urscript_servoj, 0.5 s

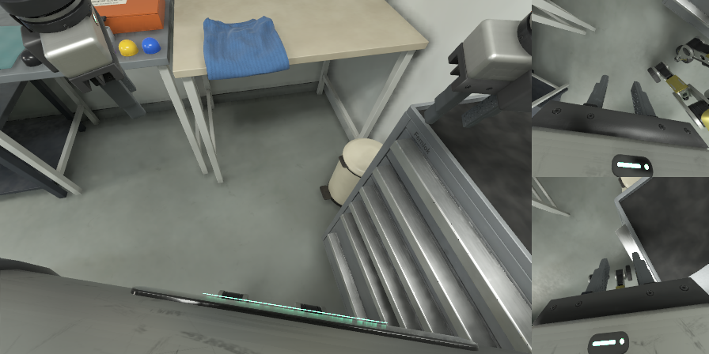R joints 89 59 -70 129 87 -99 67, 383 -212 685, 26 0 -96, 1 -100 0, 41. L joints 94 68 -75 130 94 -98 8, 356 247 685, 18 0 -98, -80 -58 -14, 41. Torso joints 418. Base. Head 8 58. Camera 108 10 911, 52 7 -85, 14 -99 0
servoj([1.5479, 1.0334, -1.2248, 2.2466, 1.5165, -1.7338, 1.1751]) # right
rq_move(160) # right
servoj([1.6472, 1.1810, -1.3175, 2.2693, 1.6463, -1.7168, 0.1410]) # left
rq_move(159) # left
set_torso([0.418])
set_base([0.000, 0.000, 0.0000])
set_head([0.1409, 1.0138])

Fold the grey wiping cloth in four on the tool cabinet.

servoj([1.5478, 1.0371, -1.2241, 2.2488, 1.5177, -1.7336, 1.1741]) # right
servoj([1.6475, 1.1817, -1.3171, 2.2708, 1.6463, -1.7168, 0.1418]) # left
set_base([0.000, 0.000, -0.2961])
